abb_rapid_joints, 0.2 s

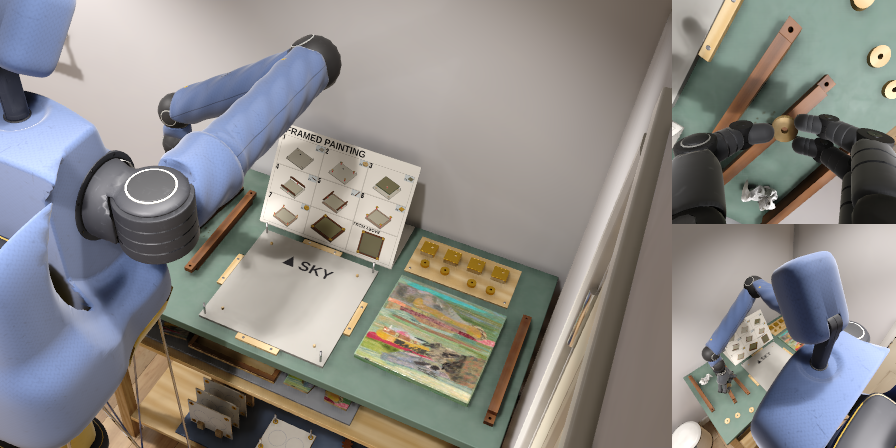R joints 91 5 -123 104 -58 -7 62, 598 100 87, 0 0 -100, -56 83 0, 21, tips 0 -23 158, 15 21 160, -15 21 159. Torso joints 932. Base. Camera -647 -852 1571, 66 27 -70, 42 -91 5
MoveAbsJ [91.0,5.2,-123.0,104.0,-58.0,-6.6,62.2], vmax, fine, tool0;
g_MoveTo 21.5;
Set_thumb [0.0,-23.0,158.2];
Set_index [15.2,20.9,159.6];
Set_middle [-15.2,20.9,159.4];
Set_torso [932.0];
Set_base [0.0,0.0,0.0];

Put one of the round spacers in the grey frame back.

MoveAbsJ [92.4,7.4,-123.8,104.8,-57.4,-5.8,60.7], vmax, fine, tool0;
g_MoveTo 6.6;
Set_thumb [0.0,-17.4,155.7];
Set_index [15.2,16.2,157.6];
Set_middle [-15.2,16.2,157.4];
Set_torso [922.6];
